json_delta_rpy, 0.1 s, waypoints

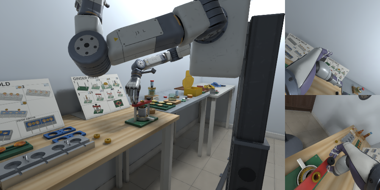R 450 -68 146, -1 0 -100, -18 98 0, 31, tips 16 23 124, 25 69 125, 6 69 125, -10 43 56, -22 42 51. L 552 137 606, 24 -91 -34, -95 -29 9, 96, tips 15 12 123, 21 -106 124, 4 -106 125, -13 -107 122, -28 -104 102. Base. Camera 2 779 368, 42 -89 -19, -90 -43 1

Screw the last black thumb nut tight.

{"right": {"position": {"x": 0.9, "y": 1.8, "z": -0.2}, "rotation": {"roll": 0.5, "pitch": 0.1, "yaw": 28.5}, "grip": 0.34, "thumb": {"thumb_x": -0.6, "thumb_y": 0.6, "thumb_z": -0.1}, "index": {"index_x": -1.0, "index_y": 2.0, "index_z": 0.0}, "middle": {"middle_x": 0.0, "middle_y": 1.0, "middle_z": 0.0}, "ring": {"ring_x": 0.0, "ring_y": -1.7, "ring_z": 3.8}, "little": {"little_x": 1.0, "little_y": -3.0, "little_z": 4.0}}, "left": {"position": {"x": 0.5, "y": 0.4, "z": -0.7}}, "base": {"forward": 0.0, "left": 0.3, "turn_left": 0.0}}
